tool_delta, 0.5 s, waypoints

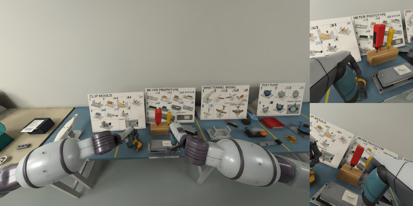R 92 549 383, -18 93 32, -3 -33 94, 0, tips 30 54 100, 26 59 153, 9 55 93. L -112 600 371, 43 90 2, 4 0 -100, 12, tips 24 -35 133, 26 -81 136, 9 -54 93. Base. Camera 688, 0 61 79, 100 0 0

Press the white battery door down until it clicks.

R486498467500500500500t500501500i499500500m500500500 L500501500500500500501t500500500i500499500m499500500 B500500500
